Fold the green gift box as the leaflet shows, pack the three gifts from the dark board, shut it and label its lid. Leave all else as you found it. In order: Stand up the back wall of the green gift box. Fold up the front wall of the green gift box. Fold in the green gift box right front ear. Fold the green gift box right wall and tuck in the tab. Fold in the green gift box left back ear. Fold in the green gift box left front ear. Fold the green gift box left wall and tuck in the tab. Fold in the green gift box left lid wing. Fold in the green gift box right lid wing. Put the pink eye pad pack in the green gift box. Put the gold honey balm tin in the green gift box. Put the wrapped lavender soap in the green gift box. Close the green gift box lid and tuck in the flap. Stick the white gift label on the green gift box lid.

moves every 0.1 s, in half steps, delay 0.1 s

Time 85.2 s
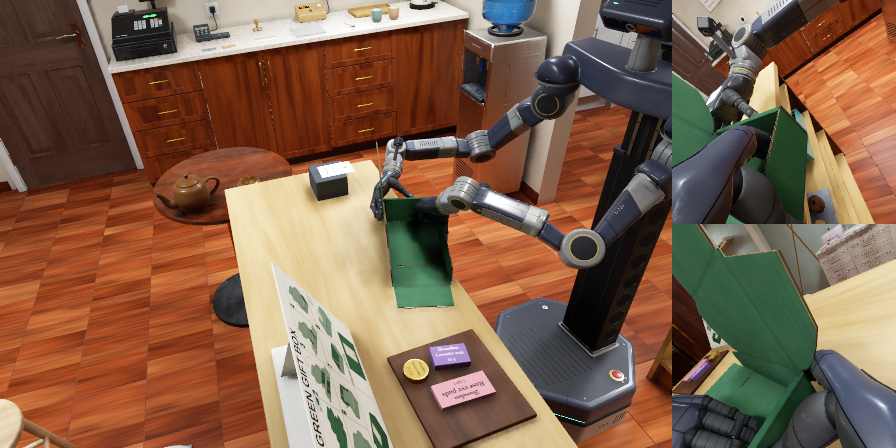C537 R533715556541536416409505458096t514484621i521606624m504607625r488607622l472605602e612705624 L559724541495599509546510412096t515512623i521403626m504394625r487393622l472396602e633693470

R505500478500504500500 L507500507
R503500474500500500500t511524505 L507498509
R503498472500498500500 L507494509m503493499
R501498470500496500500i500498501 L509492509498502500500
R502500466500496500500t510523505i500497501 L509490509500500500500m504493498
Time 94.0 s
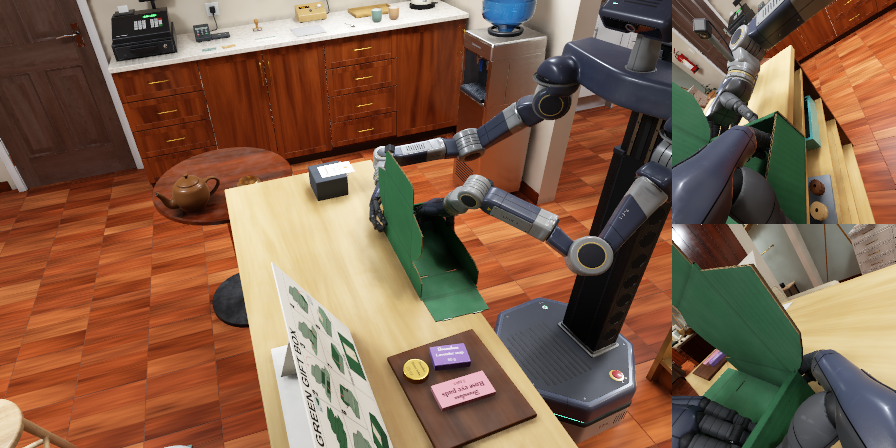C537 R532715544555536425418505443096t515487622i521599626m504607625r488607622l472605602e600699617 L560722536495600506561508421096t515508623i521395624m504394625r487393622l472396602e637696467

Ri500495501
Ri500496500
Ri500497500
Ri500498500
Ri500496501 Lt501500500
Li503487494
Ri499495501
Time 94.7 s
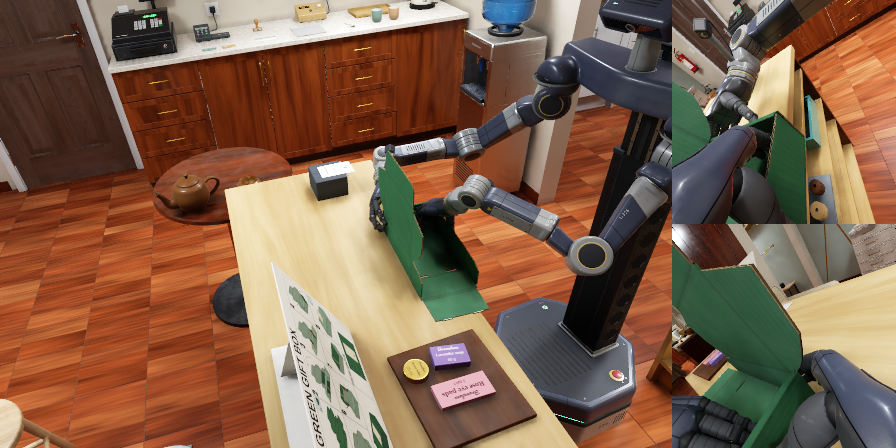C537 R532715544555536425418505443096t515487622i521598626m504607625r488607622l472605602e600699617 L560722536495600506561508421096t516508623i521394624m504394625r487393622l472396602e637696467

hold
Lt499500500
Rt502505501 Li503487494
R503500490500500500500i500495501 L501496506502500500500e494492497
R501500488 L497496508502498500500
R502500486500500500500i500494501 L497496508502498500500
R502500486500498500500t503504501 L497498508502498502500
R502500486 L497500510502498502500
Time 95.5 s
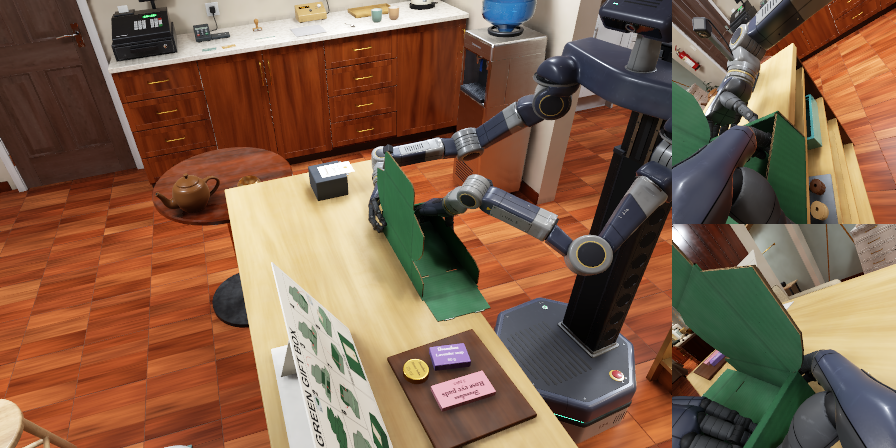C537 R531715543557536426419505441096t514487622i520598626m504607625r488607622l472605602e598697615 L559723536495600506563508423096t516508623i521395624m504394625r487393622l472396602e636695466

R504500486498500502500 L499500510500498500500i503486493
R505500489t505505501 L501502508
R507500489500502500500 L501504508498500498500
Rt506505501i500494501 L501506508496500496500t499499500
R505500491 L503510508496500496500i504485493
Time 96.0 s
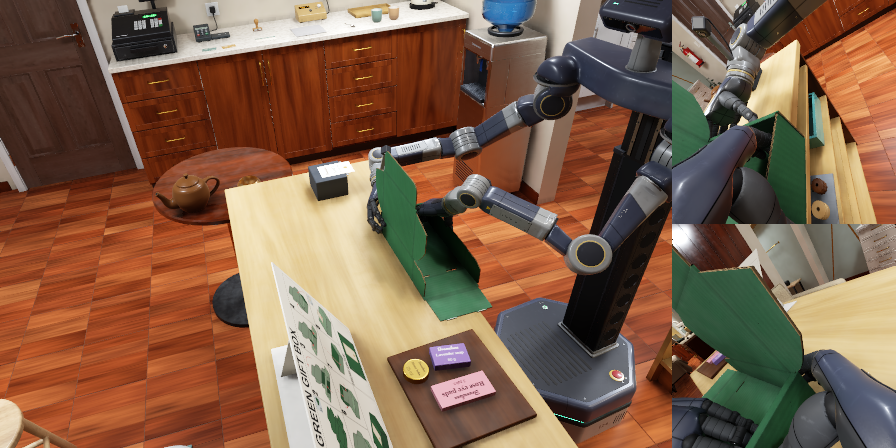C537 R531715543558536427421505439096t513487621i520598626m504607625r488607622l472605602e597696614 L558723536495600505565507425096t516509623i521395625m504394625r487393622l472396602e635694467

R505502493 L503518506
R504500496 L506524505498498498500i504485493
R504500498 L506526505498498496500
R504500498t506504501i500493502 L504520502498500496500t498499500
L504520502496500496500m500501501
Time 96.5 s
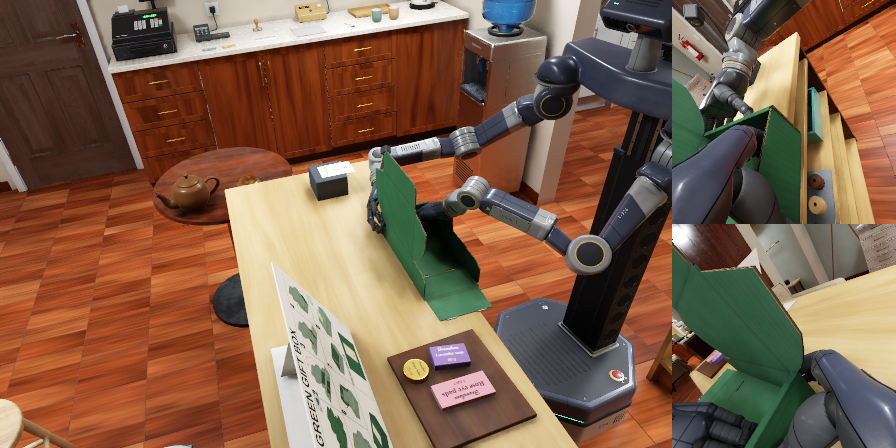C537 R531715543558536427421505439096t513488622i521599626m504607625r488607622l472605602e597696614 L559726536496600504567506426096t516508623i521393624m504393624r487393622l472396602e636696467

R502500496
Li503489495
Lt500500501m499503502
Ri500493501
Lt501500500i503490495
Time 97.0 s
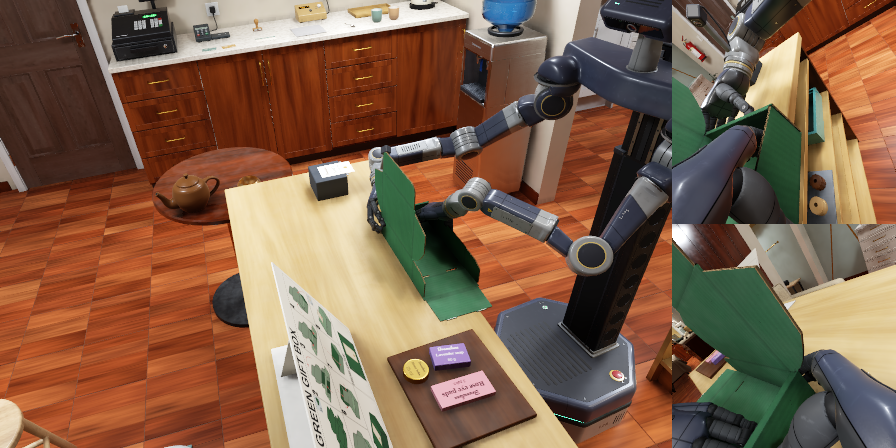C537 R531715544558536427420505440096t514489622i521599626m504607625r488607622l472605602e597696614 L559726536494600505567507427096t514508623i522392623m505392624r487393622l472396602e637696467

Ri501494501 Lm498503502
Lm498503503
Li502493498m498503503
Li502494498m498503503
Ri500493501 Li502494498
hold
Ri500492502 Li502494498
Li502495498
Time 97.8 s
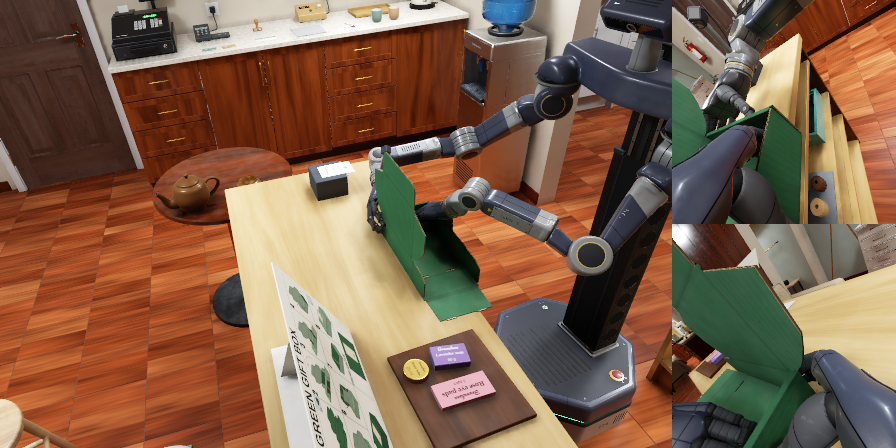C537 R531715544558536427420505440096t514489622i521599626m504607625r488607622l472605602e597696614 L559726536494600505567508427096t515508623i521394624m504394626r487393622l472396602e637696467

Li502496498
Li502497498
Ri499493501 L506520501i502499500m498501501
Li501501501
Li501503502m498500501
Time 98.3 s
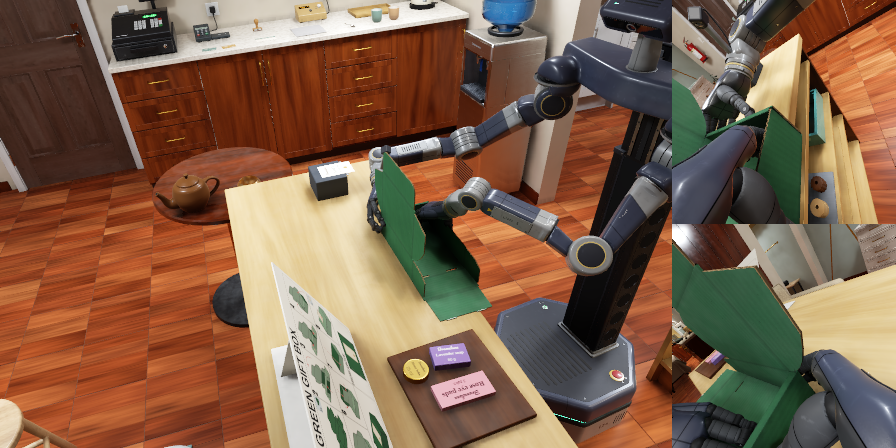C537 R531715544558536427420505440096t514489622i521599626m504607625r488607622l472605602e597696614 L559726536494600505567508426096t515508623i521395624m504395626r487393622l472396602e637696467

Lt501500501i501503501
Lt500503501m499499501
Lt500504500
Li499497500m500498501
Lt499502499i499496499
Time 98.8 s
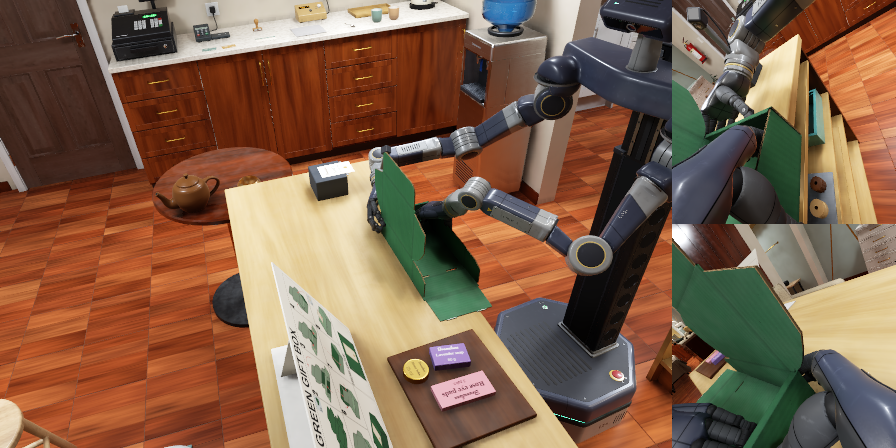C537 R531715544558536427420505440096t514489622i520599626m504607625r488607622l472605602e597696614 L559726537494600505567508426096t516511623i522398625m503395625r487393622l472396602e637696467

Ri500492502
Li499496499m500498501
hold
R500496502500502498500 Li500496499m501497501
R490494515499502494500i500493501 Lt500499501i500496499
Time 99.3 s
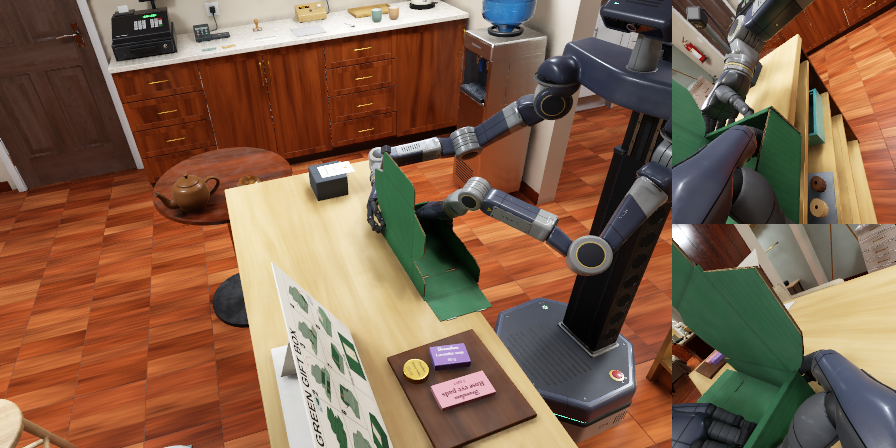C537 R530715544558536427420505440096t515489622i521599626m504607625r488607622l472605602e597696614 L559726537494600505567508426096t515513622i521396625m503394625r487393622l472396602e637696467

R488484515498500484500 Li500496499
R493472507495498473500i500496500
R501474488495500473500t498498501 Li500499500
R509488471494502481500t496497500e495500493
R512502469496500496500i501499501 Li501500500m500501501
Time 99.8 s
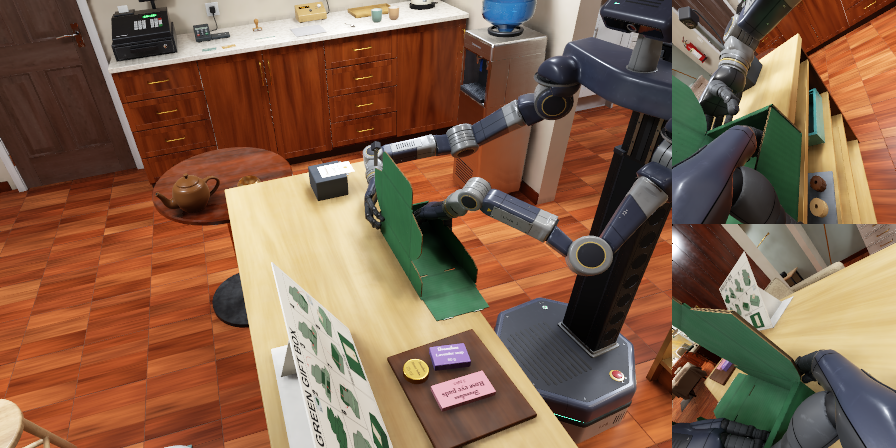C537 R530710543563521425422517439096t517489623i520595626m504607625r488607622l472605602e593692612 L559726536494600505567508426096t515512623i521394624m504392625r487393622l472396602e637696467

R506514485499498510500t498499500
R503516494500496516500i500498501
R502518498500496516500 Lm500502501
R502516498501498512500t494501500i500499500
Rt490501500i500500499 Lm500503501
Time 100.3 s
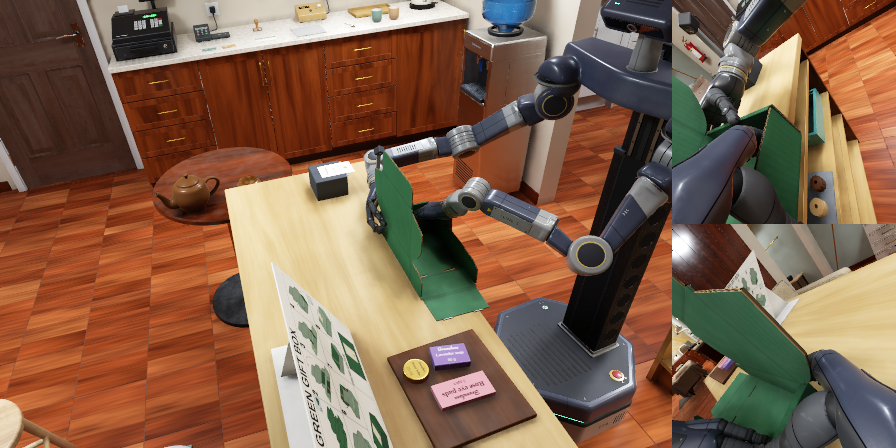C537 R530712540562527427423509437096t525487623i521595627m504607625r488607622l472605602e593693611 L559726536494600505567508426096t515512623i521394624m504392625r487393622l472396602e637696467

Rt487501500i500501499
Rt486502500 Lm500503502
Rt484502500i499504500
Rt483502500i500507499 Lm500504502
Rt482502499i500508498 Lm500504502
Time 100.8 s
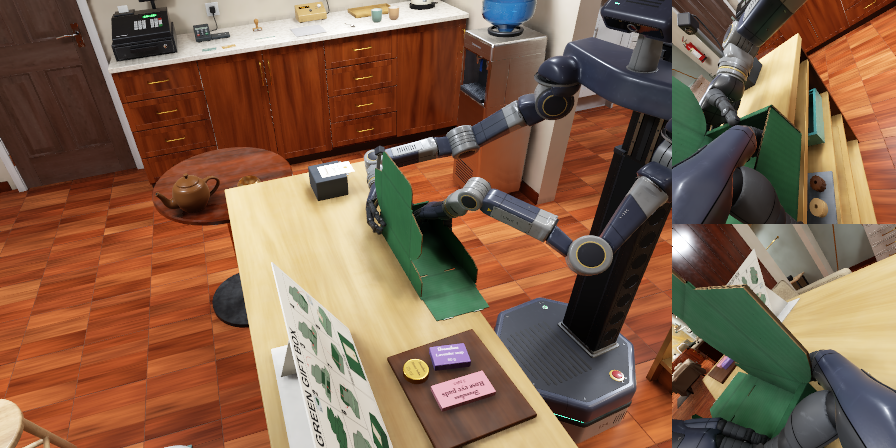C537 R530712540563527427423510437096t524487623i521599626m504607625r488607622l472605602e593693611 L559726537494600505567508426096t515512623i521394624m504392625r487393622l472396602e637696467

Rt479503499
Rt478504499 Lm500505502
Rt477504499
Rt477504498
Rt476504498 Lm501506503
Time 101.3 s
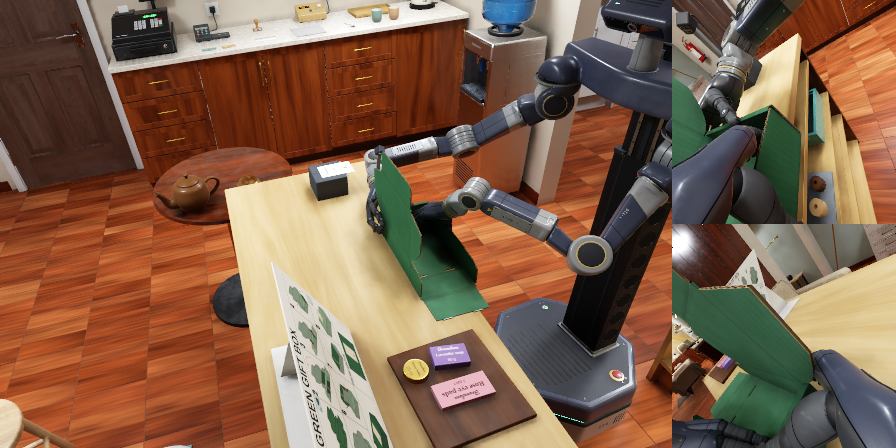C537 R530712540563527427423510438096t521487623i521603625m504607625r488607622l472605602e593693611 L559726537494600505567508426096t515512623i521394624m503392625r487393622l472396602e637696468

Rt475505498
hold
Lm501506502
Lm501507502
hold
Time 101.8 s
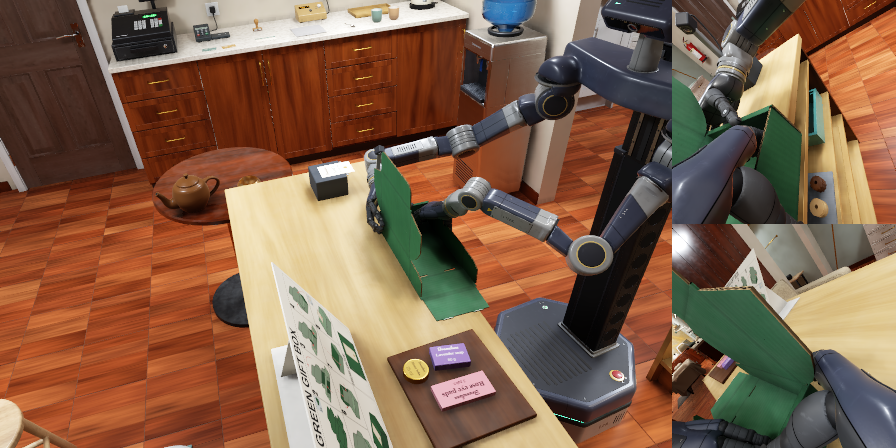C537 R530712540563527427423511438096t520487623i521603625m504607625r488607622l472605602e593693611 L559726537494600505567508426096t515512623i522394624m504392626r487393622l472396602e637696467

R502516502497500506500t476506498
hold
hold
Lm501507501
Rt476506498 Lm501508501
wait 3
R501516506497506506500 Li499500500
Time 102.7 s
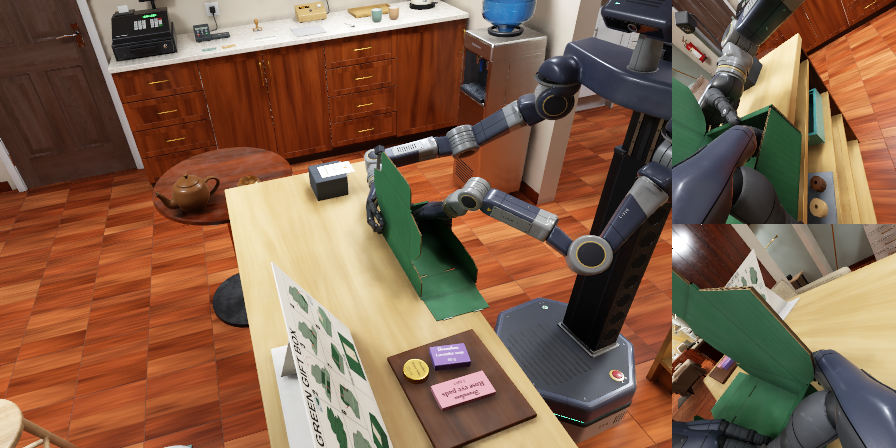C537 R530712540563527427423511438096t519487623i521604625m504607625r488607622l472605602e593693611 L559726537494600505567508426096t515512623i521394624m504393625r487393622l472396602e636696468

R499514510497514506500t476507498 Lm501509503
R499514512499518506500
R501512512499518506500
R501510512497518506500
R499508510498516504500t478506498 Lm501509502
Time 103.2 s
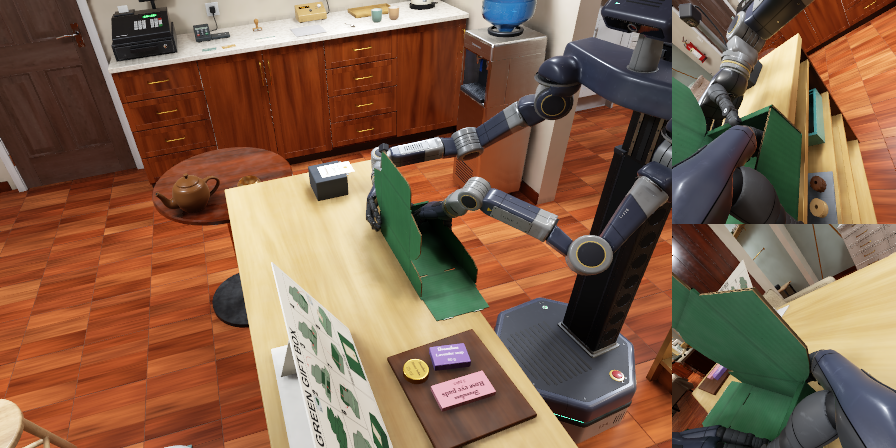C537 R529711542552527419415511449096t517488623i521604625m504607625r488607622l472605602e601699617 L559726537494600505567508426096t515512623i521394624m504393625r487393622l472396602e636696468

R499504508497508494500t480505498
R499500506496500483500 Lm501510502
R493498511497494490500t485503498
R485496522500492502500
R482504530505496513500
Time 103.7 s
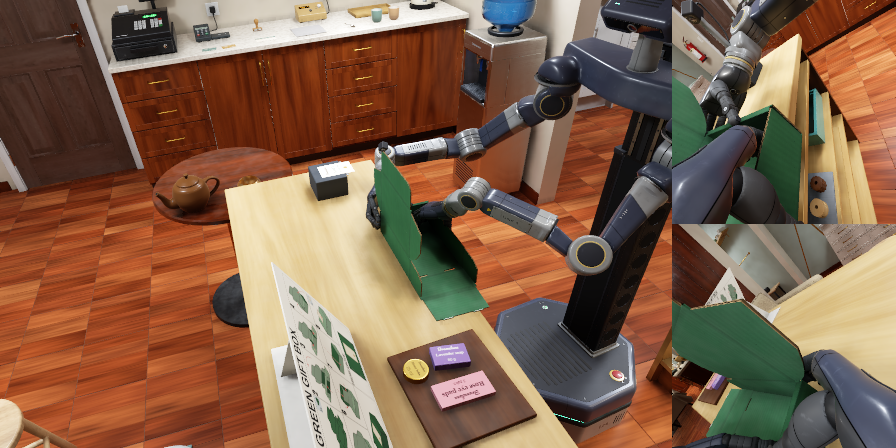C537 R528709544552521417415518451096t508491623i521604625m504607625r488607622l472605602e599697617 L558726537494600505567508426096t515512623i521394624m504393625r487393622l472396602e636696468

R486514531510504519500t493501498 Lt500501500i501500500
R491518523512510519500t508497501 Li501499500
R494518513510512515500t513496501e518510518
R497512506505508509500t512496501
Rt508498500
